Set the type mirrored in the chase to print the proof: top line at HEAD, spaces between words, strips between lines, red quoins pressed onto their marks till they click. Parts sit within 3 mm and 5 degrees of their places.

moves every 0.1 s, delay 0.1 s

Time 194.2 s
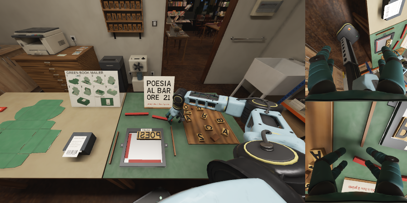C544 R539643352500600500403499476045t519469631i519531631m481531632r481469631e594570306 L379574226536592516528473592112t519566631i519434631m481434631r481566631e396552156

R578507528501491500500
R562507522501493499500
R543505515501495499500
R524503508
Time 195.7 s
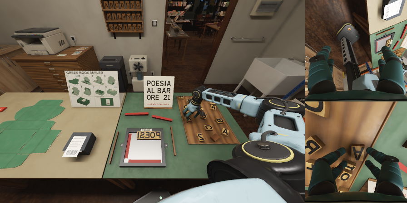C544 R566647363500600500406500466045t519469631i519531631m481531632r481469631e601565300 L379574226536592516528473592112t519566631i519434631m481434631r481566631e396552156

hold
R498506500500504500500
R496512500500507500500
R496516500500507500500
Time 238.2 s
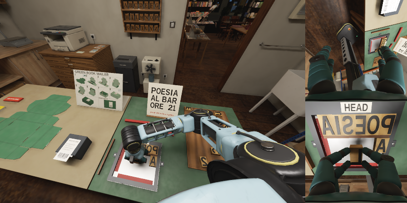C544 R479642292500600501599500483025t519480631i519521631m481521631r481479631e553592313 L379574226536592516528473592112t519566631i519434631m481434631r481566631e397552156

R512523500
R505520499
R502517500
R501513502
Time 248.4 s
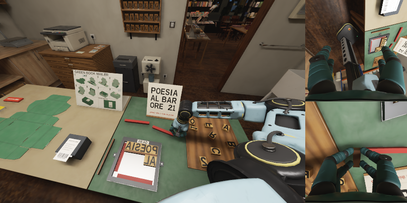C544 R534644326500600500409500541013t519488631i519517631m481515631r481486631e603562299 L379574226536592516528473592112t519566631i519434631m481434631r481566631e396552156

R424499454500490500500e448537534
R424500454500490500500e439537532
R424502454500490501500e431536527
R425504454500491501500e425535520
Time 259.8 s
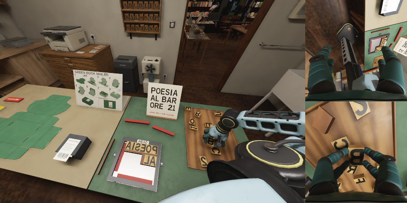C544 R581643314501600500409500541031t519477631i519524631m481523631r481476631e616540267 L379574226535592516528473592112t519566631i519434631m481434631r481566631e396552156

R433500495500441500500
R433500494500442500500
R433499493500442501500
R433500492500442501500
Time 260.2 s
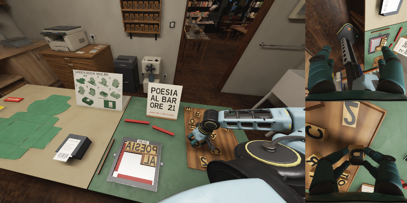C544 R558643313501600500403501474031t519477631i519524631m481523631r481476631e614547280 L379574226535592516528473592112t519566631i519434631m481434631r481566631e396552156

R433499491500441501500
R434499490500441501500
R434499488500442501500e459538545
R434500487500442501500e452535544
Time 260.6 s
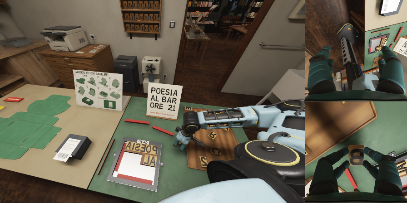C544 R536643310500600500441500419031t519477631i519524631m481523631r481476631e605560295 L379574226535592516528473592112t519566631i519434631m481434631r481566631e396552156

R435500486501441501500
R435500485501441501500
R435499483500441501500
R435499482500441501500
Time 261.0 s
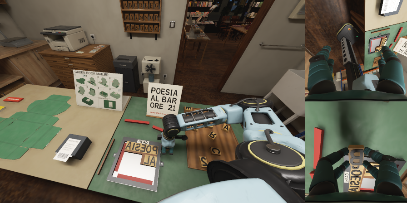C544 R514644306500600500504500400031t519477631i519524631m481523631r481476631e589572309 L379574226535592516528473592112t519566631i519434631m481434631r481566631e396552156

R436500481500441501500
R436502481501441501500
R438503481501443501500
R441506481500445501500
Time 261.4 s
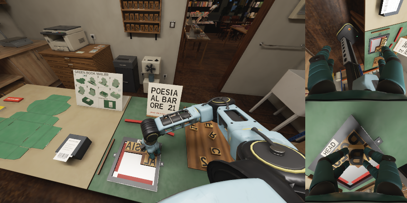C544 R492644300500600500566500425031t519477631i519524631m481523631r481476631e566578318 L379574226535592516528473592112t519566631i519434631m481434631r481566631e396552156

R450506484500453501500
R463506488500464501500
R477504492500478502500
R490503496500489502500
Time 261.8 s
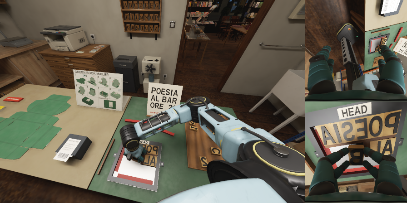C544 R475646295501600500596499473031t519477631i519524631m481523631r481476631e546579320 L379575226536592516528473592112t519566631i519434631m481434631r481566631e397552156

hold
hold
hold
hold
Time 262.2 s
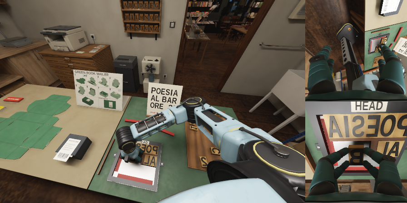C544 R472647294500600500598500483031t519477631i519524631m481523631r481476631e543580319 L379574226536592516528473592112t519566631i519434631m481434631r481566631e396552156

hold
hold
R503499499
R503499499500500499500
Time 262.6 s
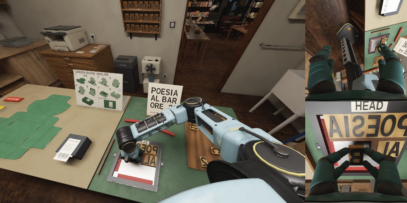C544 R472647294499600500598501482031t519477631i519524631m481523631r481476631e543580319 L379575226536592516528473592112t519566631i519434631m481434631r481566631e396552156

hold
hold
hold
R501507501
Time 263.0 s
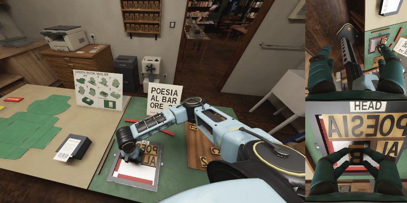C544 R472647294500600500598500482031t519477631i519524631m481523631r481476631e543580319 L379574226536592516528473592112t519566631i519434631m481434631r481566631e396552156

R501513501
R501518501
R502517501
R502514503
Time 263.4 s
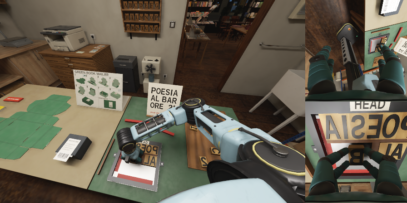C544 R472651294500600500598499482031t519477631i519524631m481523631r481476631e543581319 L379574226536592516528473592112t519566631i519434631m481434631r481566631e396552156

R502509505t500507498i500488496m500489497r500511497
R502505505t500502499i500496499m500496499r500504499
Rt500499500i500501500m500501500r500499500
Rt500498500i500503500m500502500r500498500
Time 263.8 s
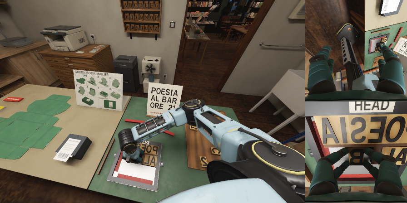C544 R472654296500600500598500482032t519476631i519524631m481524631r481476631e543582318 L379574226536592516528473592112t519566631i519434631m481434631r481566631e396552156

R501499500500499499500t500499500i500501500m500501500r500499500
R500498500499500491500t500497500i500503500m500503500r500497500
R498496500497500483500t500494500i500505500m500505500r500495500
R498494500496500477500m500505500r500495500
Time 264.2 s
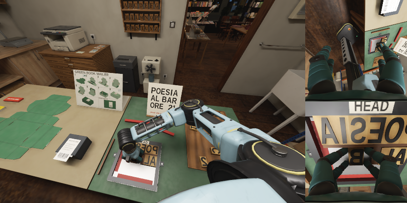C544 R472654296505600499598495483037t519473631i519527631m481527631r481473631e542582318 L379574226536592516528473592112t519566631i519434631m481434631r481566631e396552156

R499492500496500477500t500495500i500504500
R505494499498500483500
R511496498
R516499497m500501500
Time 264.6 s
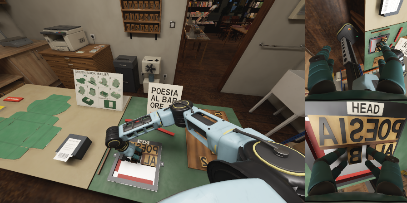C544 R473652296528596495594471483047t519468631i519531631m481531631r481470631e531581316 L379575226536592516528473592112t519566631i519434631m481434631r481566631e397552156

R518500497r500499500e510497505
R515500497t500501500
R510500498
hold
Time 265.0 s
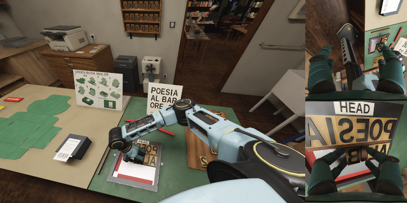C544 R477652295529595495594470483048t519468631i519531631m481531631r481469631e532580317 L379574226536592516528473592112t519566631i519434631m481434631r481566631e396552156

R503500499t500501501
hold
hold
hold
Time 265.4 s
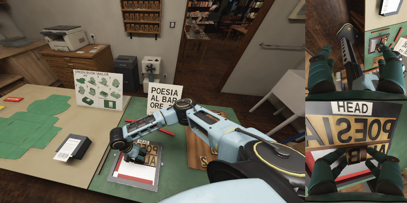C544 R478652295530595495594470483047t518468632i519531631m481531631r481469631e534580317 L379574226536592516528473592112t519566631i519434631m481434631r481566631e397552156

hold
R499499500
R497497500500500501500
R497489500501500505500
R499480501502501510500t500501499
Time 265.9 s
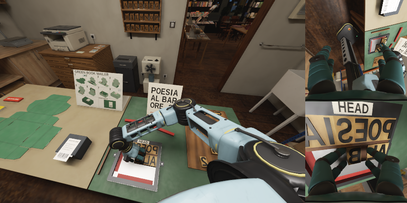C544 R478651295529595495594470483046t518469632i519531631m481531631r481469631e533580317 L379574226536592516528473592112t519566631i519434631m481434631r481566631e396552156

R509479503503506512500
R522483507504514511500
R546488514506530512500t500499500
R567490521507544513500
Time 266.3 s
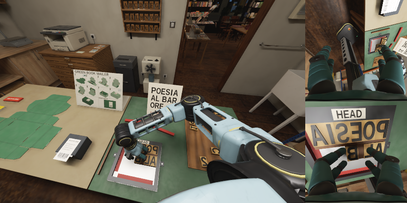C544 R481645296517599497595483474045t518470631i519531631m481531631r481469631e541578320 L379574226536592516528473592112t519566631i519434631m481434631r481566631e397552156

R582493524507554512500
R588496526505558510500
R588499526503560506500
R587500526501560502500
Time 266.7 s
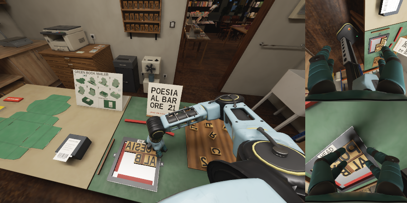C544 R505643304501600500565499424046t518469631i519531631m481531631r481469631e574574317 L379574226536592516528473592112t519566631i519434631m481434631r481566631e396552156

R587500527500560500500
R587500527500560499500
R587500528500560499500
R587500527500559499500
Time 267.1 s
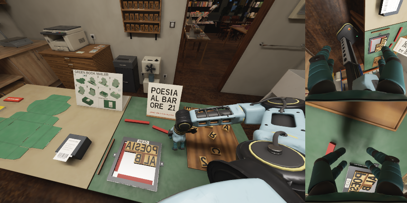C544 R534643314499600500501500400046t518469631i519531631m481531631r481469631e602562300 L379574226536592516528473592112t519566631i519434631m481434631r481566631e396552156

R588500527500559499500
R587499527500559499500
R587499527500559499500e515478461
R586499528500559499500
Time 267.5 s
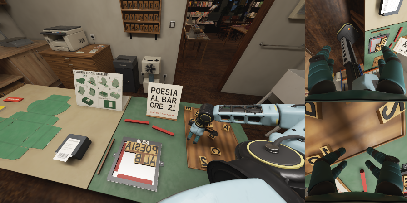C544 R562643323499600500437499422046t518469631i519531631m481531631r481469631e613550283 L379574226536592516528473592112t519566631i519434631m481434631r481566631e396552156

R586500528500559499500
R586500527500559499500
R587501527500559499500
R586503527500559499500
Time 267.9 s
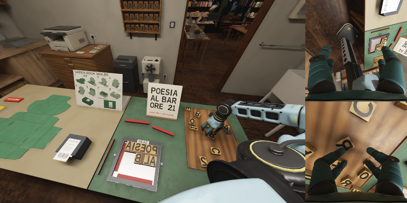C544 R591644332499600499402499480047t518469631i519531631m481531631r481469631e615546274 L379574226536592516528473592112t519566631i519434631m481434631r481566631e396552156

R583505527501557499500
R577507525501553499500
R561507519501542499500
R542506513500529499500
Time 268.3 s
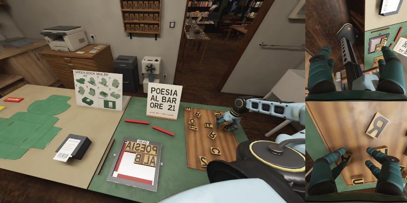C544 R618645341499600500410499543047t518469631i519531631m481531631r481469631e615547277 L379574226536592516528473592112t519566631i519434631m481434631r481566631e396552156

R523504507500516498500
hold
hold
hold
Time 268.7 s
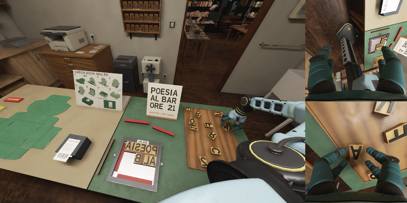C544 R626647343500600500420500560046t518469631i519531631m481531631r481469631e613550281 L379574226536592516528473592112t519566631i519434631m481434631r481566631e396552156

hold
hold
hold
R498500499
hold
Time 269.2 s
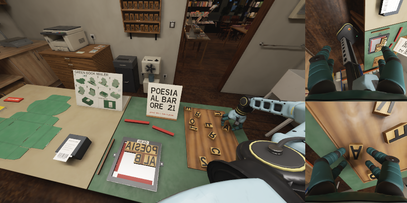C544 R626647343500600500420500560046t518469631i519531631m481531631r481469631e613550281 L379574226536592516528473592112t519566631i519434631m481434631r481566631e396552156

hold
hold
hold
R500507499500502501500
R501514499500503501500
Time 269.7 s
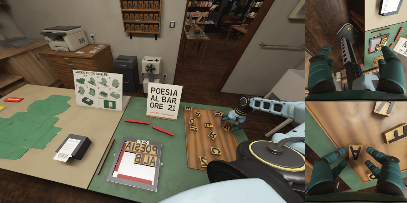C544 R626647343500600500420500560046t518469631i519531631m481531631r481469631e613550281 L379574226536592516528473592112t519566631i519434631m481434631r481566631e396552156

R501518499500503500500
R501517499t500505500i500495500m500495500r500504500
R500513499
R500509499t500505500i500495500r500504500
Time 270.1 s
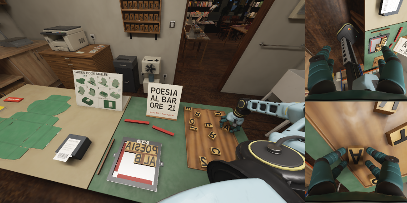C544 R626653343500600500422500562043t518471631i519530631m481529631r481470631e612552283 L379574226536592516528473592112t519566631i519434631m481434631r481566631e396552156

Rt500505500i500495500m500495500r500504500
Rt500505500i500495500m500495500r500504500
Rt500499500i500499500r500504500
Rt500501500i500498500m500499500r500501500
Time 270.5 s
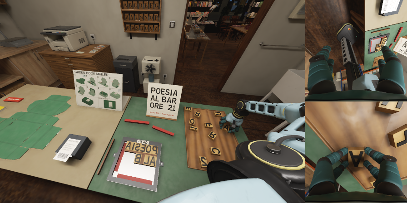C544 R626654343500600500422500562034t519475631i519525631m481525631r481474631e612553284 L379574226536592516528473592112t519566631i519434631m481434631r481566631e396552156

Rt500505499i500492498m500493498r500506499
Rt500510497i500487496m500488496r500512497
R500497499t500511497i500484496m500485496r500515496
R500491499i500485496
R500483499m500486496
R500476499
R495475498e506492484
